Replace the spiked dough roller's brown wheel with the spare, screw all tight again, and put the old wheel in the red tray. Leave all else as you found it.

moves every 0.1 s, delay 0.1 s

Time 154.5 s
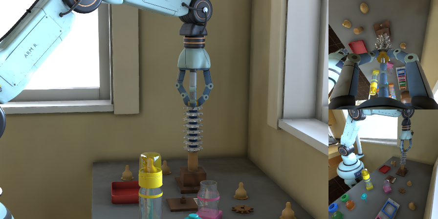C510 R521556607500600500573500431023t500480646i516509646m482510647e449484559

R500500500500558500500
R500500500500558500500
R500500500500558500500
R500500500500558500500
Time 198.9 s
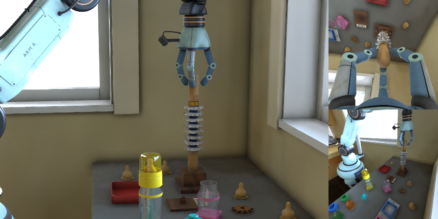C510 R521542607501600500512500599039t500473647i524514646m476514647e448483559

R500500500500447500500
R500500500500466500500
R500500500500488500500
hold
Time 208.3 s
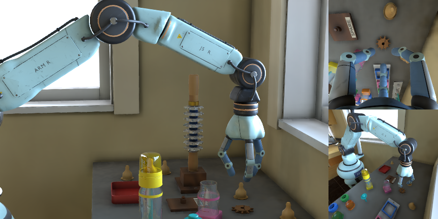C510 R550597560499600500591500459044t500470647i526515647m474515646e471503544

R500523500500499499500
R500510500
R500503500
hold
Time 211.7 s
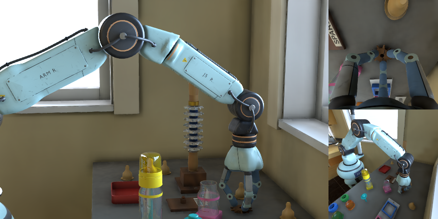C510 R550613560500600500592500460024t500479646i516509646m482510646e475509545

R499460500
R496453501500499500500
R490454502500498501500
R479461503500496501500
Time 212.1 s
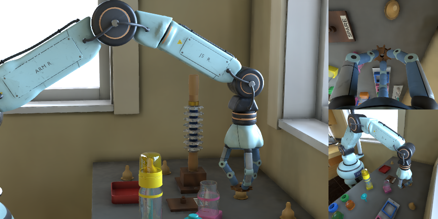C510 R549597560500600500592499461024t500479646i516509646m482510646e471501544

R469472504500494500500t500505498i493497497m508496497
R458482506500493500500i494497497
R452492507500492501500
R450497508500491501500i493497497
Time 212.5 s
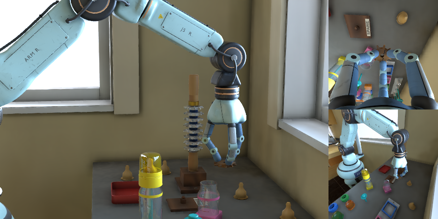C510 R536584562501600500595499468024t500480646i516509646m482510646e459487544

R449499510500491501500t500506498i492496497m509495496
R449501512500491501500t500507497i491495496m510494495
R451502516500491501500m511494495
R451503520500490501500
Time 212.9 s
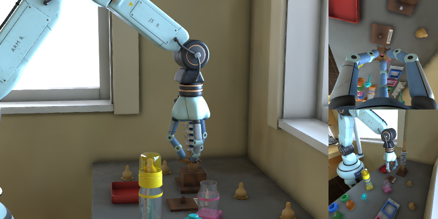C510 R514584566501600500598499481024t500480646i516509646m482510646e444476544

R454503523500490501500
R456504526500490501500
R458506527500491501500
R462511525500491501500
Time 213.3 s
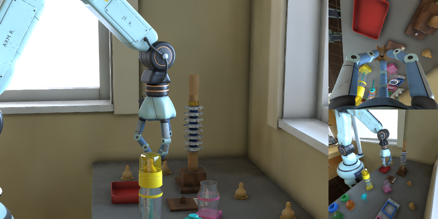C510 R493585576500600499600500497024t500480646i516509646m482510646e433470544

R467518522500492500500
R477527515501495500500t500506497i492496496m509495495
R487532509501497501500t500507497i491495496m510494495
R494528504i490495495m511494495
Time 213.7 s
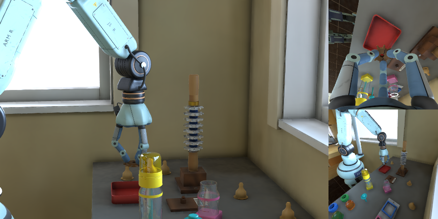C510 R479593585501600499600499508024t500480646i516509646m482510646e431470547

R498519501
R499509500t500506498i492496496m509495496
Rt500505498i494497497m507496496
hold
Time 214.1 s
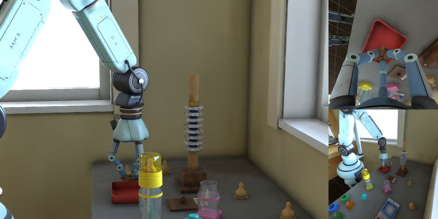C510 R477602586500600500600500509024t500479646i516509646m482510646e435473551

hold
hold
hold
hold
R501508501500502500500
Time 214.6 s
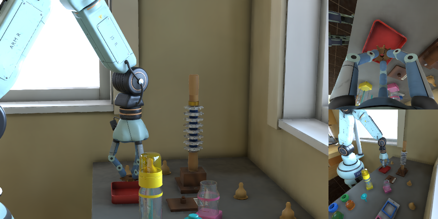C510 R477602586500600500600500509024t500479646i516509646m482510646e435473551

R501517502500504500500
R501523501
R500524500
R500518500
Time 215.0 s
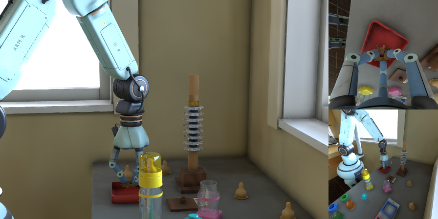C510 R478608586500600500600500506024t500479646i516509646m482510646e439476554

R500511500
hold
hold
hold
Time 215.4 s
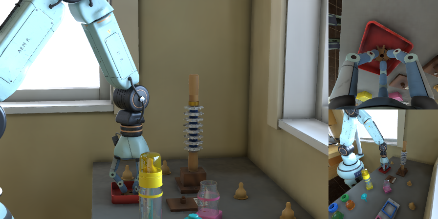C510 R478613586500600500600500506024t500479646i516509646m482510646e443478556

R500501500
R500502500
hold
Rt500506497i492496496m509495496
Rt500507497i491495496m510494496
Rm511494495
hold
R500501500t500504498i495498497m507496497
R500500500t500498500i502502500m500500499
Rt500494501i506504501m495503501
Rt500494501i507505501m494504501
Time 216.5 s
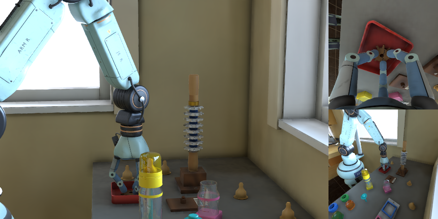C510 R478614586500600500600500506025t500478646i517509645m482510645e443478556

Rt500494501
hold
Rt500496501
hold
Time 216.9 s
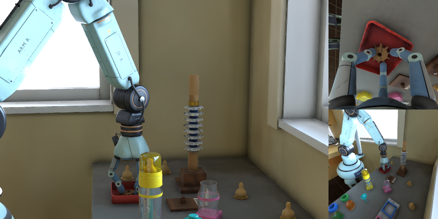C510 R478613586500600500600500506038t500473647i523514646m476514647e443478556

hold
R500493500t500499500
R500485500
R500472500t500501500
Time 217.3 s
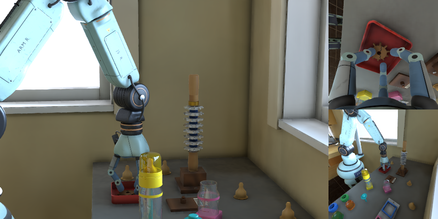C510 R478611586500600500600500506040t500471647i523514646m476514647e442478556

R500461500t500502500
R500454501
R500453501500500500500
R500452500
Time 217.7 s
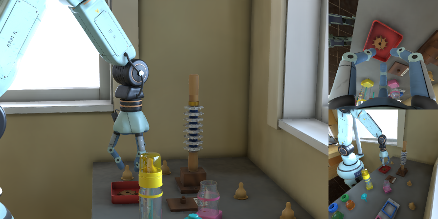C510 R478594586500600500600500506039t500473647i523514646m476514647e433471549

R500451500
R500453500
R500457501
R500470500
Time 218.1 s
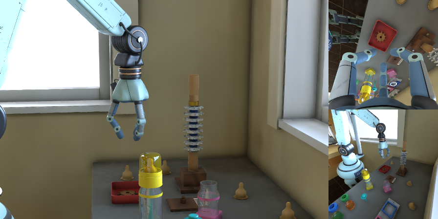C510 R478573586500600500600500505039t500473647i523514646m476514647e421465541

R501481500
R501491500
hold
hold
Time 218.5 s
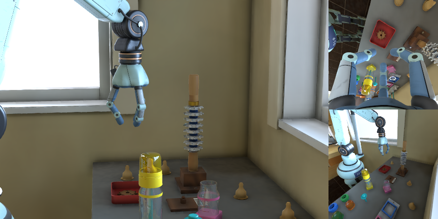C510 R478566586500600500600500505039t500473647i523514646m476514647e418464539

hold
hold
hold
hold
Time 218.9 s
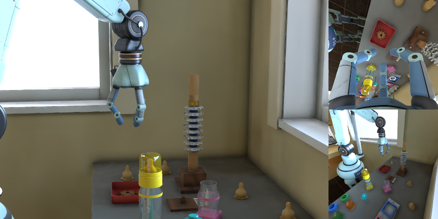C510 R478566586500600500600500505039t500473647i523514646m476514647e418464539

hold
hold
hold
hold
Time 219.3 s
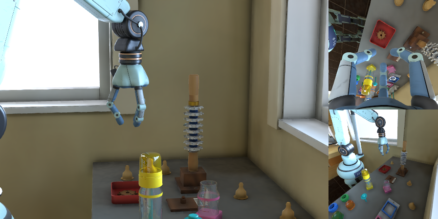C510 R478566586500600500600500505039t500473647i523514646m476514647e418464539

done
